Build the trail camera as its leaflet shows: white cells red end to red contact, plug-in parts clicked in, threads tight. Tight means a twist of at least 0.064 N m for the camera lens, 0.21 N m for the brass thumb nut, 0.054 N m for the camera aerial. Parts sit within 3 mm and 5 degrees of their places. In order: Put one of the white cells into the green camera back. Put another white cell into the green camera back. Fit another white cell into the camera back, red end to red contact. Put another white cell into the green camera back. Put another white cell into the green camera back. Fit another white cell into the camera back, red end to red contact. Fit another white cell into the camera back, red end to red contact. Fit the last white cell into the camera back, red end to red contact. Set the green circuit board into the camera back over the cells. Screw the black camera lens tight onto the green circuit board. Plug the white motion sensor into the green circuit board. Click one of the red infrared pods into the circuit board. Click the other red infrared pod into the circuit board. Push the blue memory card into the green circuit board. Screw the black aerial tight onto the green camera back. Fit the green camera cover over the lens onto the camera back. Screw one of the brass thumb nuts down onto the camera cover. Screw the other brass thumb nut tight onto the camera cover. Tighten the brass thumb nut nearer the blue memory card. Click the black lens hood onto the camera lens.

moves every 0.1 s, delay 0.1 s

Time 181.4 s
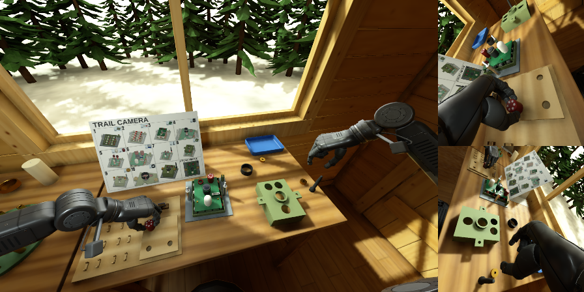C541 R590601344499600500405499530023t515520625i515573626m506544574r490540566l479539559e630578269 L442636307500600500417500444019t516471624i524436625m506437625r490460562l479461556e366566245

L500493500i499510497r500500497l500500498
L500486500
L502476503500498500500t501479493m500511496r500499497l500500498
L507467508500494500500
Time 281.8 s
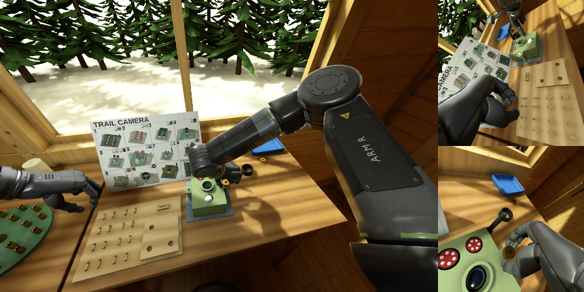C541 R508624340500600500571500570030t515523624i523567625m506568625r490543557l478541552e556533323 L410602305500600500426500432013t515467625i524439626m507439626r490459566l478461559e363557219

R501499500500443501500r500498505l501499504e556508493
R501499500500443501500r500500504l500499504e563516489
R502500500500443501500r500501503
R502499500500445501500r500500502l500500502
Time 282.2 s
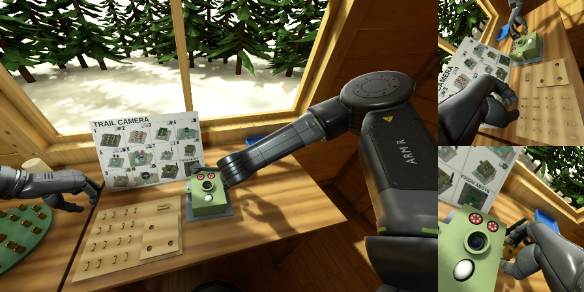C541 R508623340500600499505501600034t515522624i523571625m506571625r490540563l479539557e579536320 L410601305500600500426500432013t515467625i524439626m507439626r490459566l478461559e363557219

R501499500500447501500
R501499500500455501500r500499501e514486487
R501498501500469501500
R500498502500480501500r500500501
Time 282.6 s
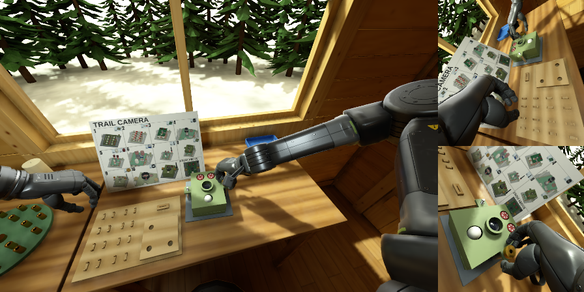C541 R508623339501600499427501568034t515522624i523571625m506571625r490540565l478539559e593535313 L410602305499600500426500432013t515467625i524439626m507439626r490459566l478461559e363557219

R500499501500485500500
R501500500500486500500
R502499501500486500500e488485499
R501499501500486500500e498498500
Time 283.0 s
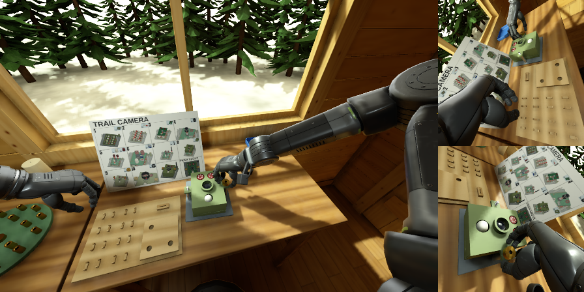C541 R508623339500600499412501547034t515522624i523571625m506571625r490540566l478539559e589526312 L410601305500600500426500432013t515467625i524439626m507439626r490459566l478461559e363557219

R501499501500486500500
R501499500500482500500
R501500499500476500500e531554502
R502500499500471501500e524558503
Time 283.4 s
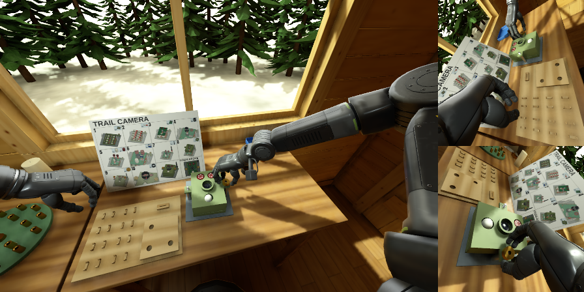C541 R508622340501600500404501527034t515522624i523571625m506571625r490540566l478539559e593532312 L410601305500600500426500432013t515467625i524439626m507439626r490459566l478461559e363557219

R502499500500470501500e510546503
R501499500500465500500
R500499500501456500500
R500500499500448500500
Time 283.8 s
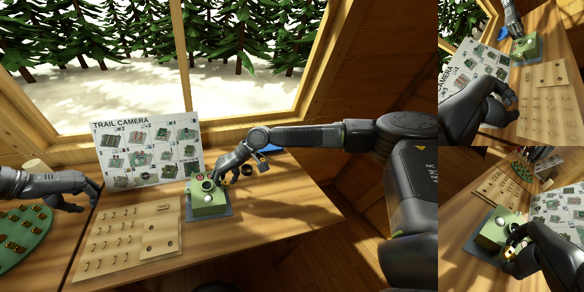C541 R508623340501600500402501482034t515522624i523571625m506571625r490540566l478539559e597552315 L410602305499600500426500432013t515467625i524439626m507439626r490459566l478461559e363557219

R500499500500444500500e459511520
R500499500500442500500
R500498500500442500500e449502517
R501499499500442500500e449496513
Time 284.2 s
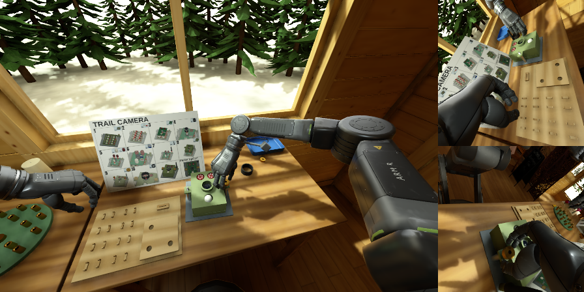C541 R508623340500600500444500417034t515522624i523571625m506571625r490540566l478539559e582558322 L410602305499600500426499432013t515467625i524439626m507439626r490459566l478461559e363557219

R501499499501442500500e452491509
R501499500501442499500
R502499500502442499500e464491503
R502499500502442499500
